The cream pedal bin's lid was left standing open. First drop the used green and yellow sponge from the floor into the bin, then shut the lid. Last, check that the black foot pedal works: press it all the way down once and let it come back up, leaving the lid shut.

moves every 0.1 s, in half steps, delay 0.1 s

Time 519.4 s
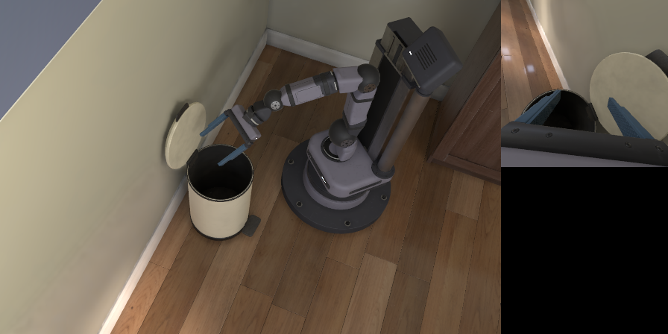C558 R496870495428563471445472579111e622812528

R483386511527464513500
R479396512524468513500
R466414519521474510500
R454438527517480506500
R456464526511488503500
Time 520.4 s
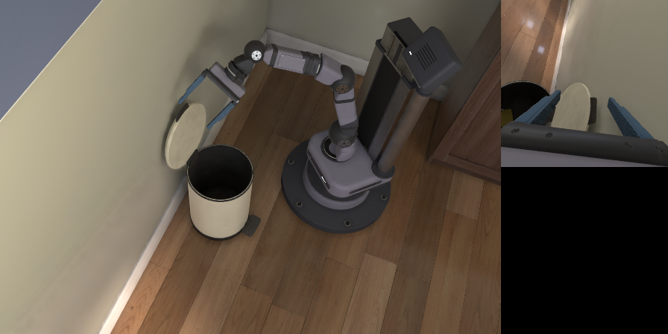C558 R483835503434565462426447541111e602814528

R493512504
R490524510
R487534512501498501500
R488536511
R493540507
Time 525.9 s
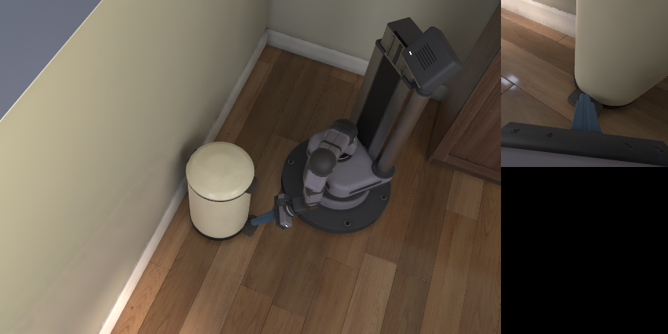C558 R539976476427568500499500600000e587850470

R500532500
R500524500
R500526500
R504534502
R506538503
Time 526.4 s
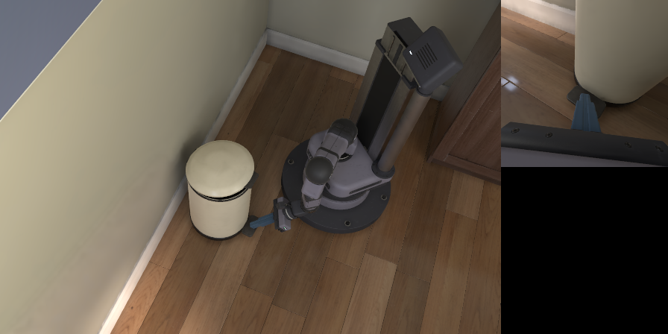C558 R538981476426567499499500600000e586858467

R504540504
R504540504
R504538504
R504534504
R504528504
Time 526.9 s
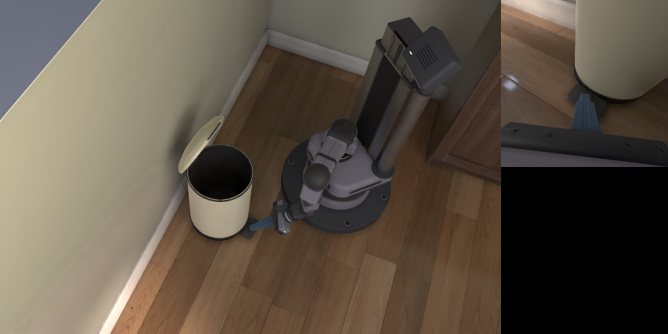C558 R538987476425567499499500600000e585865464

hold
R504526504502500493500
R500502500500500500510
R500502500501500499505
hold
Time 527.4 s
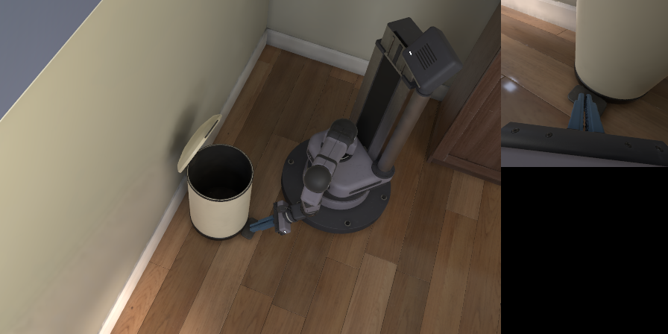C558 R538987476424565499499500600010e585866464

R499504501500500497500
hold
R500500497
hold
R500496500
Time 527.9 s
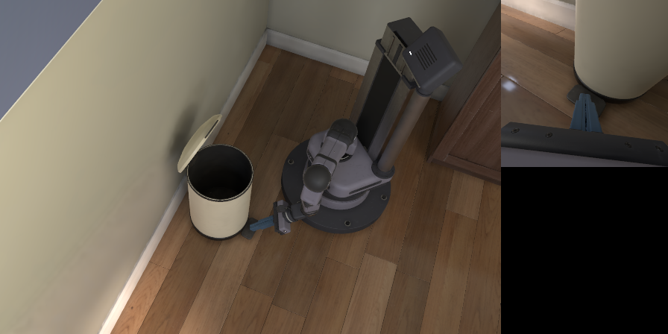C558 R538987476425566499499500600000e585865464

R500490500
R500482500
R501478501
R503474500
R506468500
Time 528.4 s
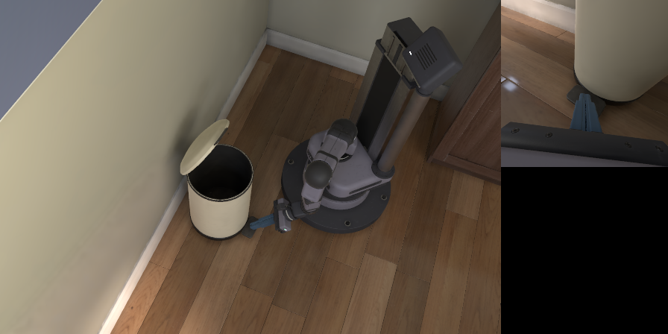C558 R539983476425566499499500600000e586862465

R508458500501500499500
R514444500503500494500
R517436500502502487500
R516442502503502475500
R514454503502500465500
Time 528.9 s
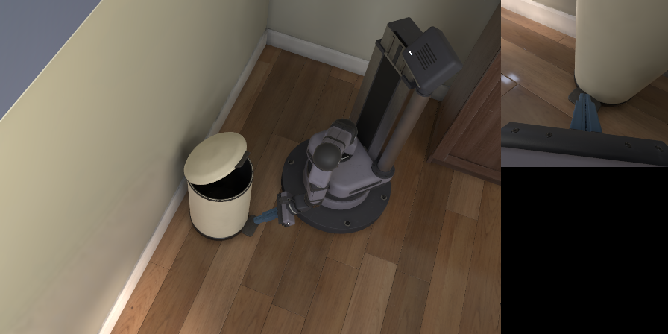C558 R542969476430571500499499600000e590845472

R511466500499496462500
R510476499496494467500
R504486496496496482500
hold
hold
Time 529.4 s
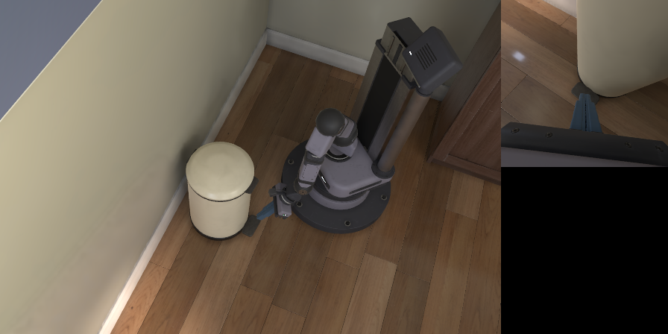C558 R545962476451587497496501600000e592827493

R499502501500502500540
R499502501500502500540
R500500500500500500540
R500500500500500500540
R500500500500500500540
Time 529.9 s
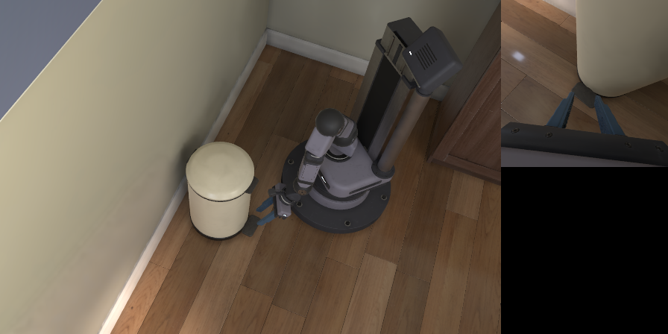C558 R544962476451587498497501600062e591827493

R500500500500500500540
R500500500500500500540
hold
hold
hold
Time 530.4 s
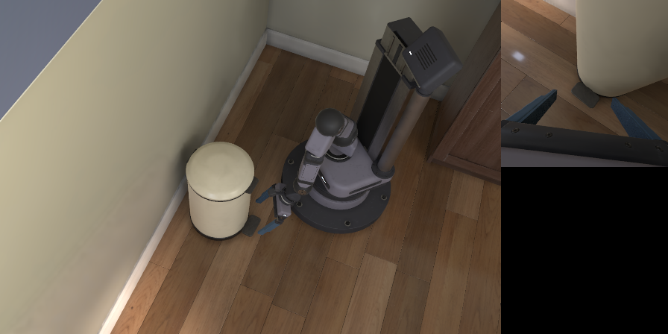C558 R544962476451587498497501600128e591827493

hold
hold
hold
hold
hold
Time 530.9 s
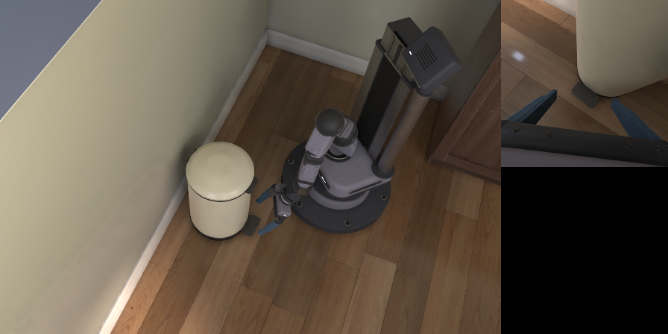C558 R544962476451587498497501600128e591827493

done
